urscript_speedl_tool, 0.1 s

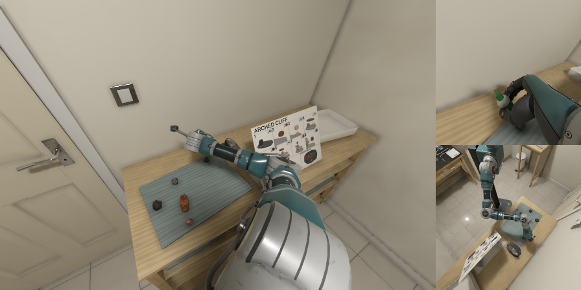R -125 556 637, -35 88 31, 39 -17 90, 25, tips 16 25 124, 24 65 126, 6 65 125, -10 43 56, -22 42 51. Base. Head -57 41. Camera 672, 0 66 75, 100 0 0

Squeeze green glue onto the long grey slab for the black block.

speedl(in_tool([0.065, -0.110, 0.062, 0.14, 0.99, 0.27]), a=5)
rq_move(229)
set_thumb([0.000, 0.000, 0.000])
set_index([0.000, 0.000, 0.000])
set_middle([0.000, 0.000, 0.000])
set_ring([0.000, 0.000, 0.000])
set_little([0.000, 0.000, 0.000])
set_base([0.000, 0.000, 0.00])
set_head([0.00, 0.00])
